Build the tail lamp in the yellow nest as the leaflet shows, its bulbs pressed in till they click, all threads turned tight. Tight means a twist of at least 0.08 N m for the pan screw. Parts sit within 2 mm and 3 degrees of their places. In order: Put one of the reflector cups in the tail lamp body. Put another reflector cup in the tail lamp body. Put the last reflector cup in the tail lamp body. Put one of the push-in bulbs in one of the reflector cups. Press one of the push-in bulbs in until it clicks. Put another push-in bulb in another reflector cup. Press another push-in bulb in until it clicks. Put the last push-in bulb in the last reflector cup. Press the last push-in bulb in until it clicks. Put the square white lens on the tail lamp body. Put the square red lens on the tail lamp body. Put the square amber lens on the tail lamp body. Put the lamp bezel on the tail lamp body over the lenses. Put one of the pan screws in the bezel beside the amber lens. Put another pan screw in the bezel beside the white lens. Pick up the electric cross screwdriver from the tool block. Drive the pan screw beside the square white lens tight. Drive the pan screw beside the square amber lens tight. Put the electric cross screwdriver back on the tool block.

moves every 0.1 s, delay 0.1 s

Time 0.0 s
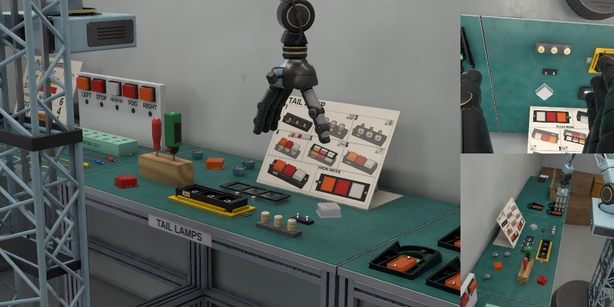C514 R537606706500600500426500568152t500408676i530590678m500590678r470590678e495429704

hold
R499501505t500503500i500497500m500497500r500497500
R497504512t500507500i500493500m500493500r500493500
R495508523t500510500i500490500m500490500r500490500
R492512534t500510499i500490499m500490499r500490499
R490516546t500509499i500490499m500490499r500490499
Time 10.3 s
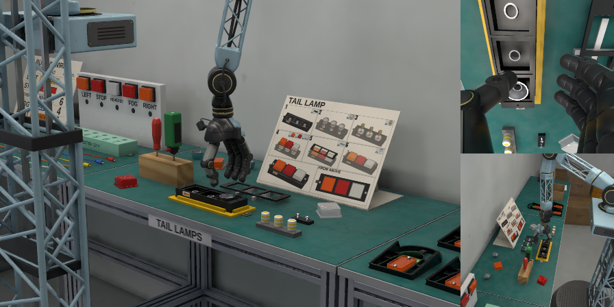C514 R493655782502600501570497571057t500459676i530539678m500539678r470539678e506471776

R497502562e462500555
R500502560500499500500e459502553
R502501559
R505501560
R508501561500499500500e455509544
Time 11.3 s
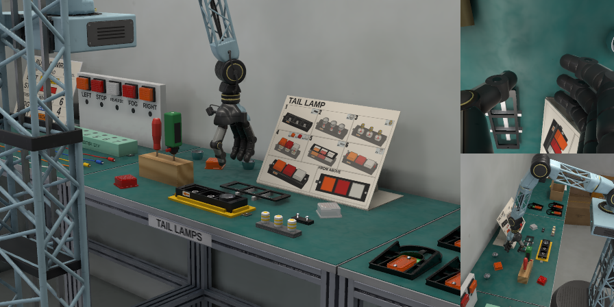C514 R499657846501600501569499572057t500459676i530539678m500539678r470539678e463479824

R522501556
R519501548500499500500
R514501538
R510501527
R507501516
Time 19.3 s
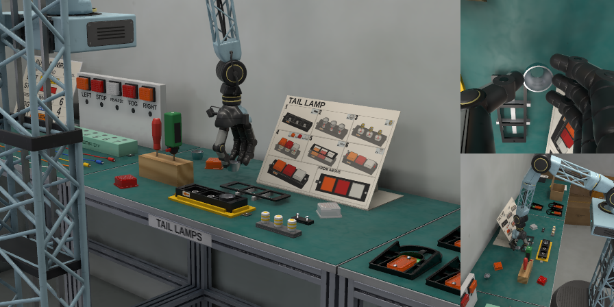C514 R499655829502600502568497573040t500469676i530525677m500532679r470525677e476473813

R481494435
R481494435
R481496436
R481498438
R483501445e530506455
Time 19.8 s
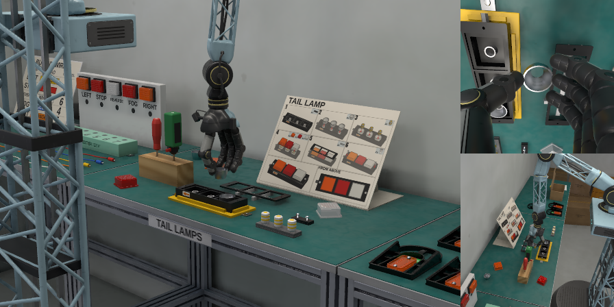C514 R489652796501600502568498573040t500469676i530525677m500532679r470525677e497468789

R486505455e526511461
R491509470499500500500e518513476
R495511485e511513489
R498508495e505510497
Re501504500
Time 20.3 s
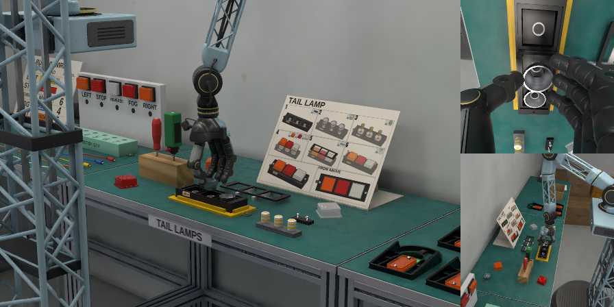C514 R483655776501600502568498574040t500469676i530525677m500532679r470525677e508473772

hold
hold
R500500500
R500502500
R501504500
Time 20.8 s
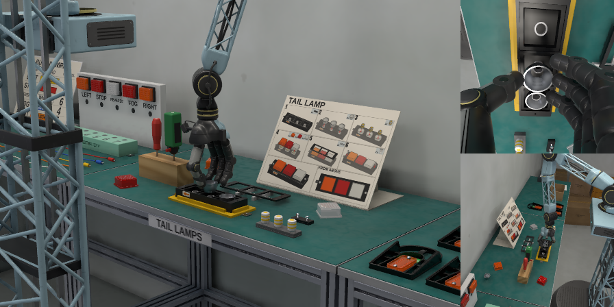C514 R483656776501600501568498573040t500469676i530525677m500532679r470525677e509474772

R501505500
R501505500501500500500t500506499i500499500m500491498r500499500
R500505500501500499500
R500505500
R500505501
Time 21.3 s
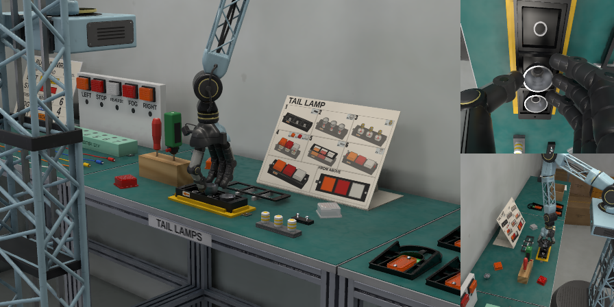C514 R483658776501600502568498573040t500469676i530525677m500532679r470525677e510477771

R500504501
R500504500
R500504499t500504499m500493498
Rt500501500m500497500
R500501500t500499500m500501500
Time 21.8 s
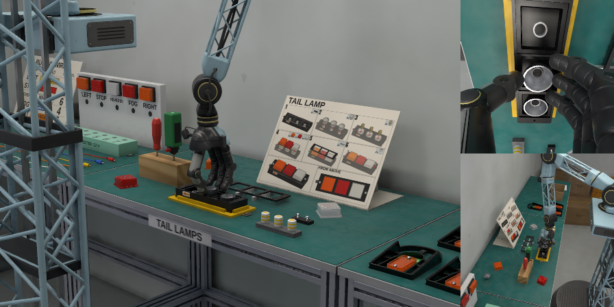C514 R483661776502600502568497573040t500469676i530524677m500532679r470524677e511479771

Ri500501500r500501500
Rt500499500i500502500m500501500r500502500
Rt500499500m500501500
Rt500497500i500504500m500503500r500504500
Rt500493499i500509500m500506499r500509500
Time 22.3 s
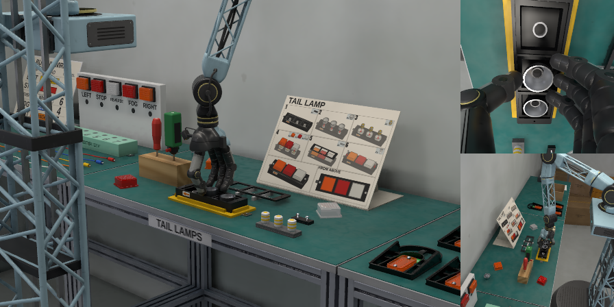C514 R483661776502600502568497573043t500467676i530526677m500534679r470526677e511480771

Rt500495500m500504499
Ri500506500m500500499r500506500
hold
hold
hold
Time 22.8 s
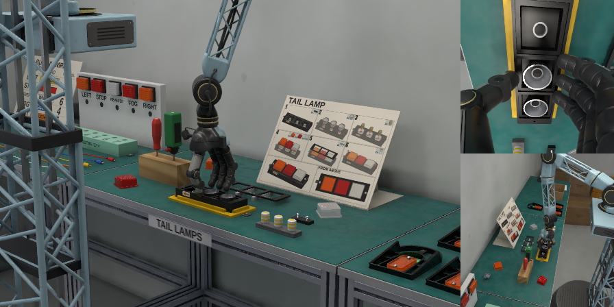C514 R483661776502600502568497573051t500462676i530535678m500536678r470535678e511480771

Rm500499500
hold
R499501499
hold
R500500500
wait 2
R500493501t500497500i500504501m500503500r500504501
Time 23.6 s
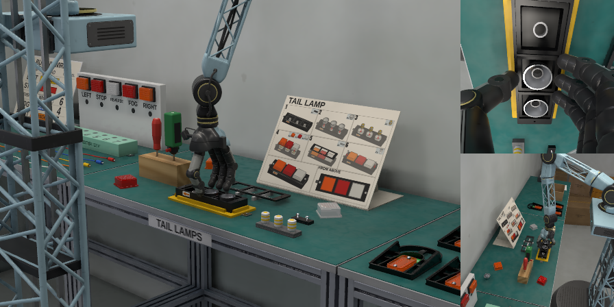C514 R483661776502600502568497573051t500462676i530535678m500536678r470535678e511480771

R501486505
R505484518i500503500r500503500
R509488533
R513493548
R515495557
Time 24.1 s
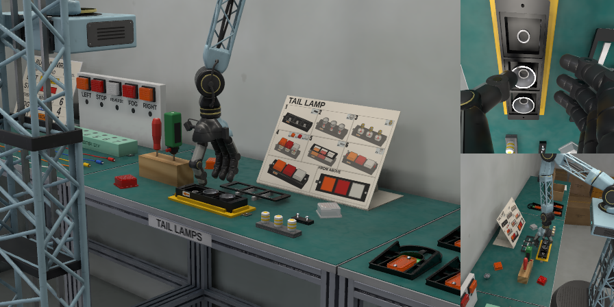C514 R485656782502600502568497573056t500459676i530539678m500539678r470539678e506473777

R516498563
R517500565500500500500
R518501566
R517501565
R513500566
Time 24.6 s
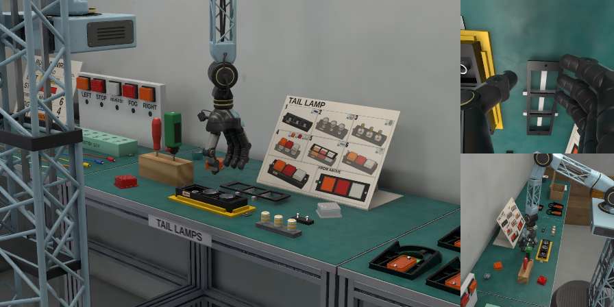C514 R494655817501600502568498573056t500459676i530539678m500539678r470539678e486471803

R509501566
R502501567
R496502566500500500500
R489501565e450521535
R483501564
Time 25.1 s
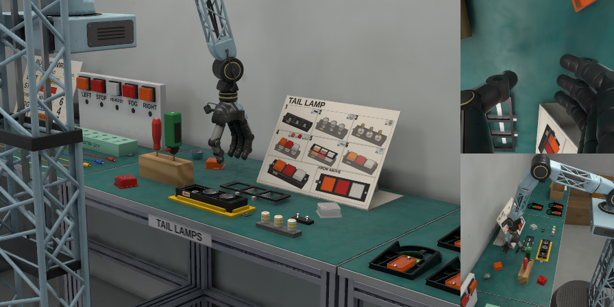C514 R496656851501600501568499573056t500459676i530539678m500539678r470539678e461478825

R475501562
R471502560
R469502558
R468501559
R468501558
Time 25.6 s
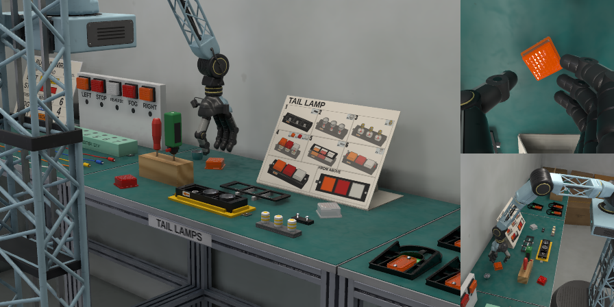C514 R482657882501600501568499573056t500459676i530539678m500539678r470539678e437489838

R469502556e463527512
R473501549
R477501541
R485501529
R490501519
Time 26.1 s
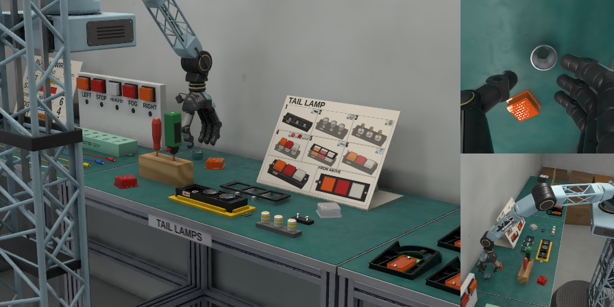C514 R468657907501600501568498573056t500459676i530539678m500539678r470539678e421502844

R495500509
hold
hold
hold
hold
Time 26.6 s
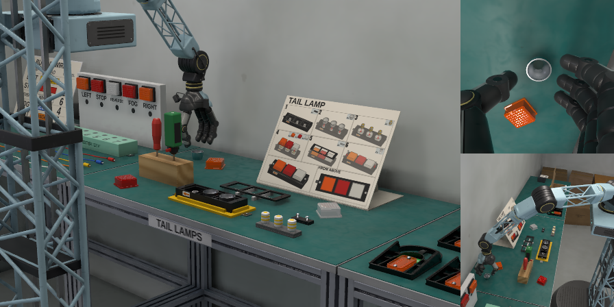C514 R467657911501600502568498573056t500459676i530539678m500539678r470539678e419505844

R501506501
R502513501
R502518500
R501516500t500502500i500499500m500498500r500499500
R500513500t500506500i500495500m500495500r500495500
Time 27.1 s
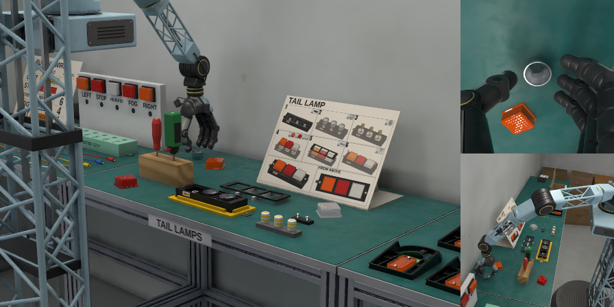C514 R467663911501600501568498573056t500459676i530539678m500539678r470539678e420510844

R500510500t500509500i500492500m500491500r500492500
R500506500t500511500i500489500m500489500r500489500
Rt500505500i500495500m500495500r500495500
Rt500500499i500495500m500500499r500495500
Rt500503499i500501500m500497499r500501500
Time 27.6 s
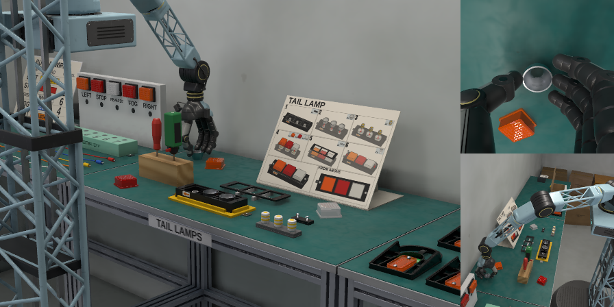C514 R467666911501600502568498573042t500467676i530529678m500532679r470529678e421514844

Rt500506499i500499500m500495499r500499500
Rt500509498i500498499m500494499r500498499
Rt500508498
Rm500493499
R500499500
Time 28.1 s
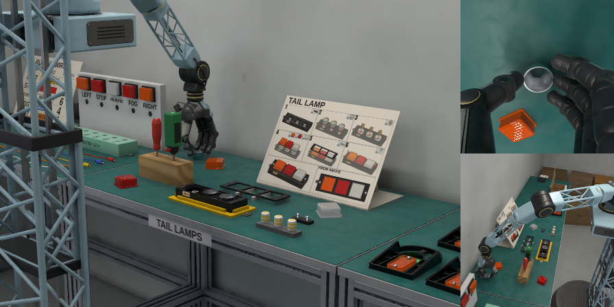C514 R467666911501600502568498573041t500469676i530527677m500533678r470527677e421514844

R501492499
R502484496t500505499m500492498
R507475487
R513472474
R521474459e512457495
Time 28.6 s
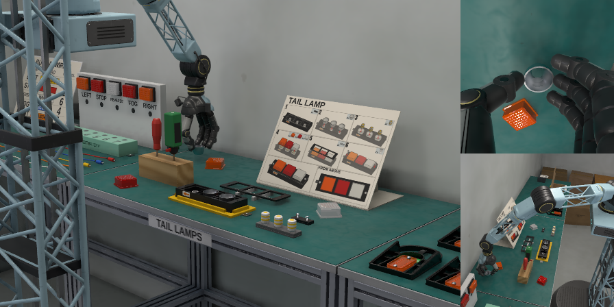C514 R469659907502600502568497573041t500469675i530527677m500533679r470527677e421507844

R526479448
R528485442
R529488440
R528491438
R527491438
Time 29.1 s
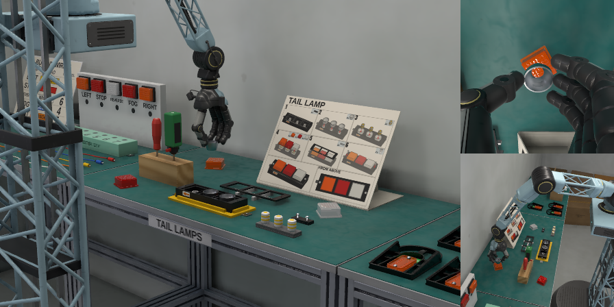C514 R482650880502600502568497573041t500469676i530527677m500533678r470527677e433485839

R522491437
R517491435e535473477
R509491434e534474475
R502490433e536473471
R494490434e538473467
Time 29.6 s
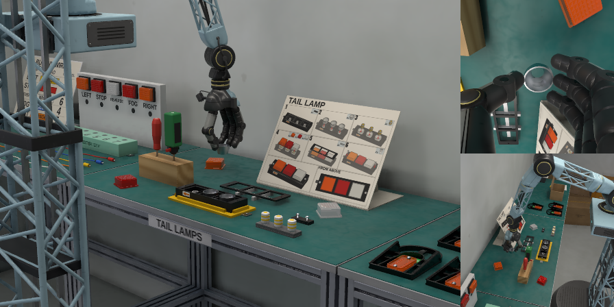C514 R490646847502600502568497573041t500469676i530527677m500533678r470527677e453470826

R487491434e539476464
R480492436e539479461
R476492437e539483459
R475494437499500501500e539489458
R472497433499500501500e544495453
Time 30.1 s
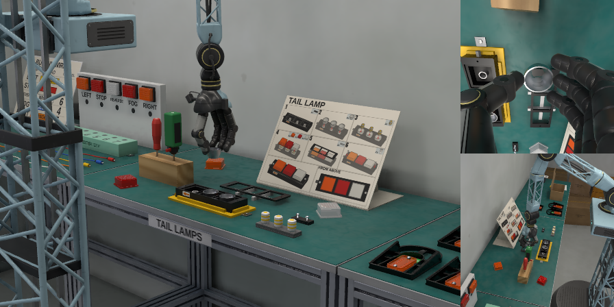C514 R483641817502600502568497573041t500469676i530526677m500533678r470526677e474458807

R472504433e550507451
R479514445e545521461
R484526463e538534474
R489533476
R495529487
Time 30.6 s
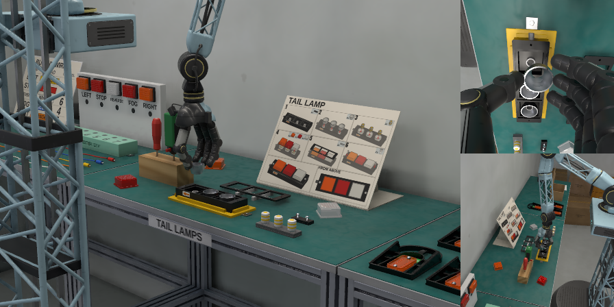C514 R472646790501600501568498573041t500469676i530526677m500533678r470526677e496464787

R498522495
R499511500
hold
hold
hold
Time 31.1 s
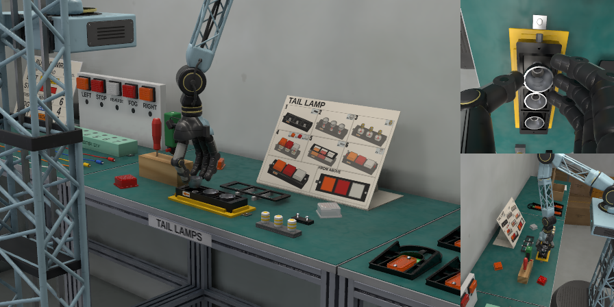C514 R471655787501600501568498573041t500469676i530526677m500533678r470526677e502475786

R500500500
R500502499
R500504499
R500505499
R500505499500500499500
R500505499
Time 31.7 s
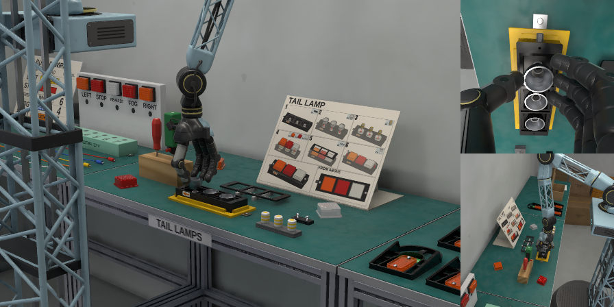C514 R471657787501600501568498573041t500469676i530526677m500533678r470526677e502476786

R500506500
R500506500
R500505500
R500505500
R500505500t500504499m500493498
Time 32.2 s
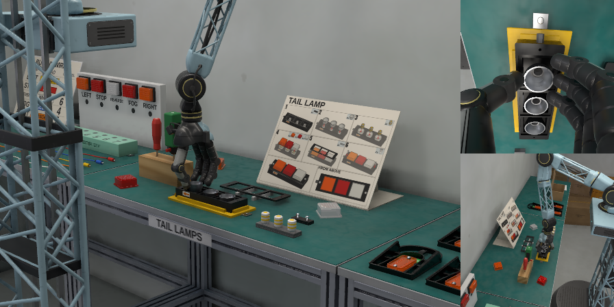C514 R471660787502600501568498573041t500469676i530526677m500533678r470526677e503480786

Rt500501500m500498500
Rt500499500m500501500
Ri500501500r500501500
Rt500499500i500502500m500501500r500502500
Rt500499500m500501500
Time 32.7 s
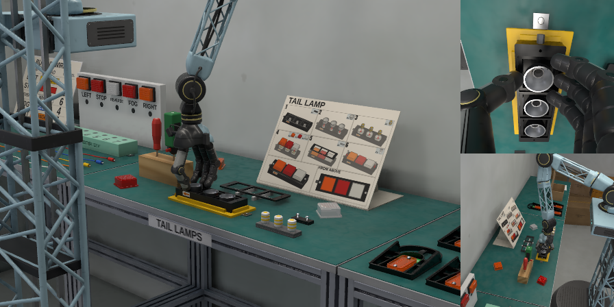C514 R471661787502600501568498573043t500468676i530527677m500535679r470527677e503481786

Rt500497500i500504500m500503500r500504500
Rt500494500i500506501m500505500r500506501
Rt500495500i500506501m500503500r500506501
Ri500505501m500500499r500505501
Rm500498499
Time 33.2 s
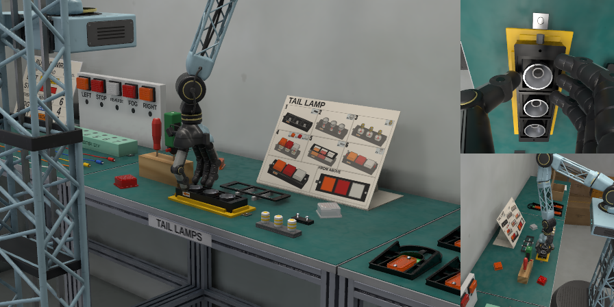C514 R471661787502600501568498573051t500464676i530532678m500538679r470532677e503481786

Rm500498500
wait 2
R501493498t500504500i500496500m500497500r500496500
R504486495t500505500i500495500m500495500r500495500
R512484485501499500500t500505500i500495500m500495500r500495500
R521488473501497500500t500505500i500495500m500495500r500495500
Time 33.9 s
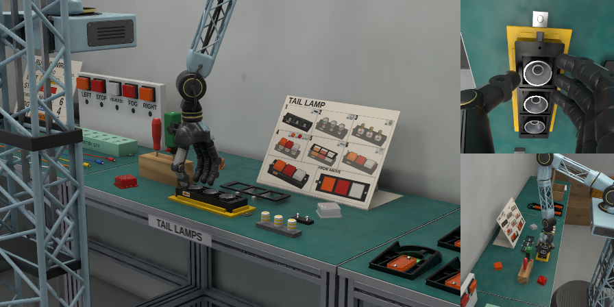C514 R472658786502600501568498573046t500465676i530532678m500534678r470532678e503478785

R532492460500495500500t500501500i500499500m500499500r500499500e519489457
R538496452500494500500t500506498i500497499m500497499r500497499
R542498448500493499500t500501500i500499500m500498500r500499500
R543500447501493500500t500502500i500499500m500498500r500499500
R544501446500493500500t500506498i500497499m500496499r500497499
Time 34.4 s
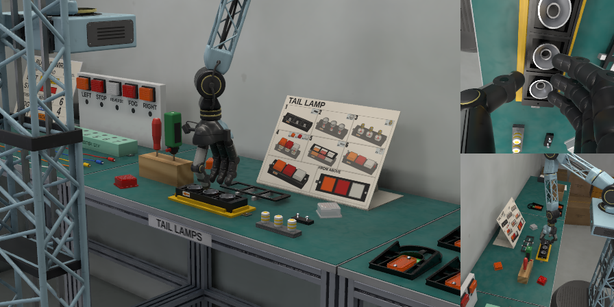C514 R488654767502600502561497579036t500470675i530528678m500529678r470528678e512473763

R544502445500493500500t500500501i500499500m500499500r500499500
R543501447500492499500t500501500i500499500m500499500r500499500
R542501448500493499500t500498502i500501501r500501501
R538501454500495500500t500499501
R531501462500496500500
